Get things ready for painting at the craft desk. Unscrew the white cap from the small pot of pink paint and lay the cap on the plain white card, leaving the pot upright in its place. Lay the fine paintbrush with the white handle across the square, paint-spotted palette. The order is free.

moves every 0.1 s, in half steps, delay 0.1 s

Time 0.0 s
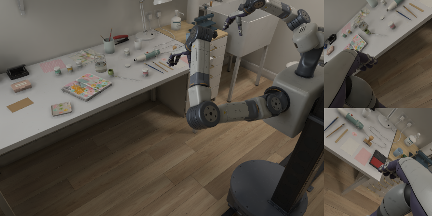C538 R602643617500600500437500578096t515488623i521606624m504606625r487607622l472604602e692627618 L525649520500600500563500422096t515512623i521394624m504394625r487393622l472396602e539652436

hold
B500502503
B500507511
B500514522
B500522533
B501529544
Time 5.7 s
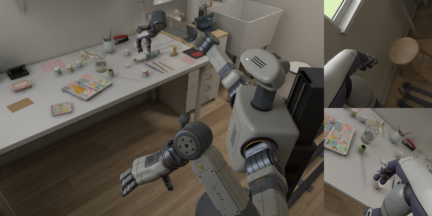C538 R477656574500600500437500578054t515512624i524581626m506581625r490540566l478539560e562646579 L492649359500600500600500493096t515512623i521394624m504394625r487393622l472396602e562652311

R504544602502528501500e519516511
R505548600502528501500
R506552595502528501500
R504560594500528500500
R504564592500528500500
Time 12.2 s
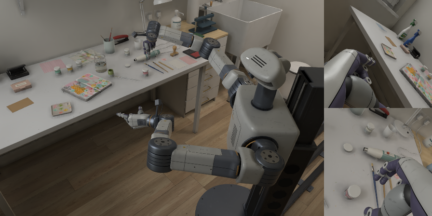C538 R479681616500600500476500597054t515512624i524581626m506581625r490540566l478539560e565654582 L461702505455523586589500546072t515512623i515394624m506456575r490460566l478461560e501665400

R494528508
R490556515
R488572521
R487570520
R487566520
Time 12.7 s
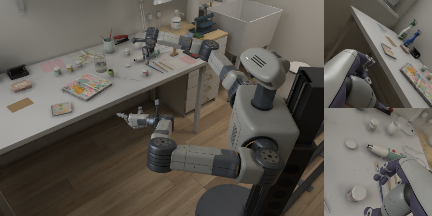C538 R477692619500600500476500597054t515512624i524581626m506581625r490540566l478539560e565657582 L461702505455523586589500546072t515512623i515394624m506456575r490460566l478461560e501665400

R488562518
R492540512
hold
hold
hold
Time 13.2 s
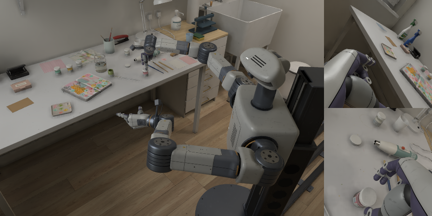C538 R475702622500600500476500597054t515512624i524581626m506581625r490540566l478539560e563661582 L461702505455522586589500547072t515512623i515394624m506456575r490460566l478461560e501665400

hold
hold
R500514500
R501528498
R500534500
R500530500
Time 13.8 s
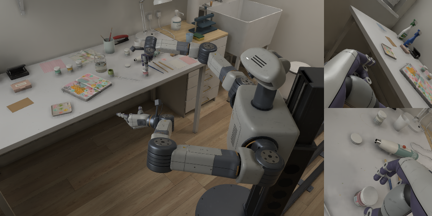C538 R475706622500600500476500597054t515512624i524581626m506581625r490540566l478539560e563662582 L461702505455522586589500547072t515512623i515394624m506456575r490460566l478461560e501665400

R500520500
hold
hold
Rt500506500i500495500m500495500
hold
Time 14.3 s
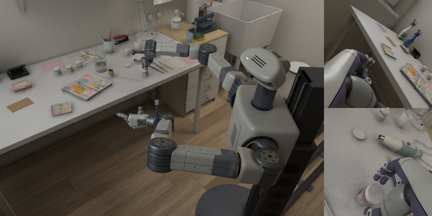C538 R475710622500600500476500597054t515512624i524581626m506581625r490540566l478539560e564663583 L461702505455522586589500547072t515512623i515394624m506456575r490460566l478461560e501665400

Rt500505500i500495500m500495500
Rt500504500i500494500m500495500
Rt500504500i500494500m500495500
Rt500504500i500494500m500495500
Rt500504500i500493500m500495500
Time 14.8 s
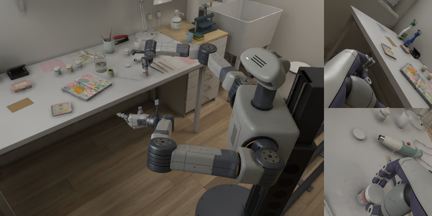C538 R475710622500600500476500597035t515520624i524570626m506571625r490540566l478539560e564663583 L461702505455522586589500547072t515512623i515394624m506456575r490460566l478461560e501665400

Rt500499500i500496500m500495500
Rt500499500i500499499m500495500
Rm500495500
Rt500502500i500497500m501500500
Rt500512498i499493499m500497498r500500499l500500499
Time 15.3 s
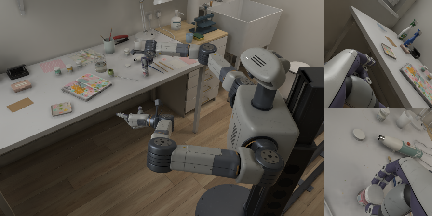C538 R475710622500600500476500597034t515518625i524568625m506566626r490540566l478539560e564663583 L461702505455522586589500547072t515512623i515394624m506456575r490460566l478461560e501665400

Rt501520496i499489498m500493497r500500497l501500497
Rt502522495i499489497m499491497
Rt502517496i499491497m500493497r500500497l501501497
Rr500500497
Rr500500497l500500498
Rr500500497l500500498
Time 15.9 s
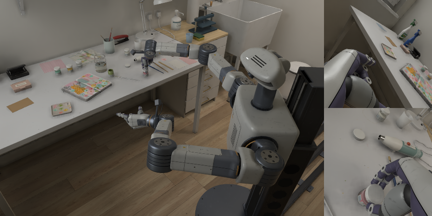C538 R475710622500600500476500597030t515521624i525566625m507566625r490540561l479540555e564663583 L461702505455522586589500547072t515512623i515394624m506456575r490460566l478461560e501665400

hold
R498494496i498491498m499493498r500501497l500501498 Lt500495501i500505501
R494464477500492500500 Lt500488502i500511502e501494506
R492436451500484500500 Lt500486501i500514501e503482507
R490434426500480500500t502516497r500501498l500501498e509484501 Lt500488500i500513500
R485452408500480500500e503482499 Lt500490500i500511500e503484509
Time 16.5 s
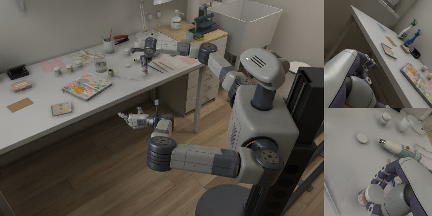C538 R474701615500600500469500595030t515521624i524567626m506566625r490541558l478541553e565661583 L461702505455522586589500547052t515499625i515408626m506456575r490460566l478461560e501663401

R480470400500480500500t502518496i498489497m500492497e495482497 Lt500489500i500510500
R480482397498480499500t502521495i498488497m500491497r499502499 L500502500t500487500i500513500m500500499r500500499l501500499
R479486395498480499500t502523494i498487496m500490496 Lt500498500i500503500r500500499l501500500
R479490395500480500500t502520495i499489497m500492497 Lt500499500i500504500
R481496396500480500500t502516497i499490498m500494498 Li500498500r500500501
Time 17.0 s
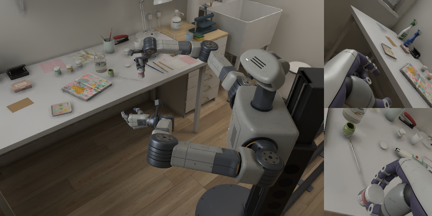C538 R469694588500600500452500587030t515521624i524566626m506566625r490543556l478542551e562658581 L461702505455522586589500546032t515486625i515422626m506456574r490460566l479461560e501661402

R481498396498482499500 L500502500m500500501
R479498395498482499500i498490497
R479498395500480500500
R479500395500480500500
R479502395497480501500e461484476
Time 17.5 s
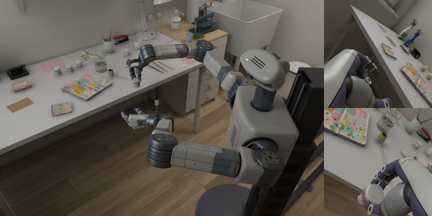C538 R464694560500600501437499578030t516521624i524566626m506566625r490543556l478542551e553656577 L461703505455522586589500547032t515486625i515421625m506456575r490460566l479461560e501661402

R479502395497480501500 L500502500
R481502396500480500500 L500502500501498498500
R481504396500480500500
R481504396498480499500 L498500499500500500500
R480504393498480499500
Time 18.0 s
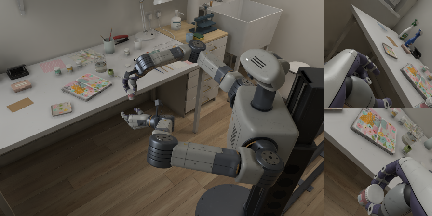C538 R459695532500600500424500565030t516521624i524566626m506566625r490543556l478542551e541652568 L461703505454522586588499547032t515486625i515421625m506456575r490460566l479461560e501662402

R481502403500482500500
R488502439500488500500
Rt501517496 L502500501
R500500500
R501498503499500502500
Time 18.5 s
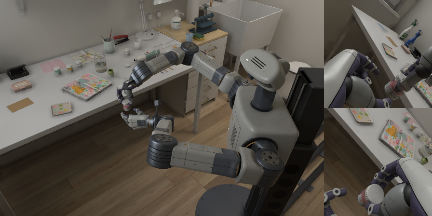C538 R456695516500600500417500556030t515521624i524566626m506566625r490543556l478542551e535652562 L461703505454522586588500547032t515486625i515421625m506456575r490460566l479461560e501662402

R500500500
hold
R500500500
L498500503
L487500523
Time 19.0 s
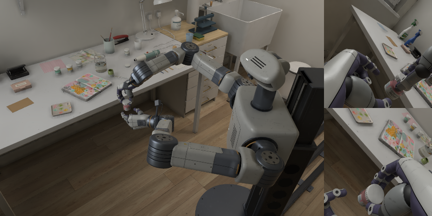C538 R456695516500600500417500556030t515521624i524566626m506566625r490543556l478542551e535652562 L461703505454522586588500547032t515486625i515421625m506456575r490460566l479461560e501662402

L478500543e502536523
L474502553e501560527
L473504547e505552532
L483500529
L495498511
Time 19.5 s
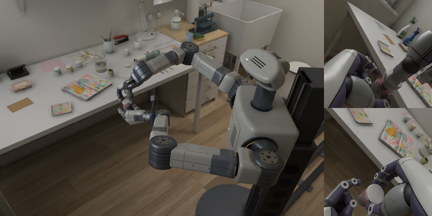C538 R456695516500600500417500556030t515521624i524566626m506566625r490543556l478542551e535652562 L455703514454523586588500547032t515486625i515421625m506456575r490460566l479461560e502670408

hold
Lt500495500i500505500
hold
Lt500495500i500505500
Lt500495500i500505500
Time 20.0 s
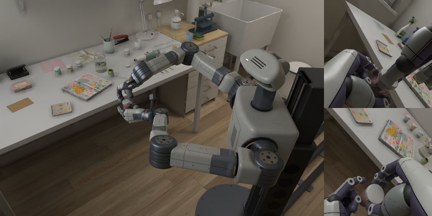C538 R456695516500600500417500556030t515521624i524566626m506566625r490543556l478542551e535652562 L455703516454522586588500547026t515482625i515426626m506456575r490460566l479461560e502671409

Rt500516496 Lt500500499i500505500
Li500505500
Lt500501500i500505500
Li500505500
Li500505500
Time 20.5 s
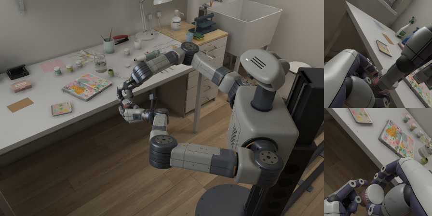C538 R456695516500600500417500556030t514521624i524566625m506566625r490543556l478542551e535652562 L455703516454522586588500547023t515482624i516432626m506456575r490460566l479461560e502671409

Li500506500
Li500506500
Li500506500
Lt500492499i501506498m500500499r500500499
Rt502517497m500495498 Lt501481496i503514494m500500497r500500497l500500498
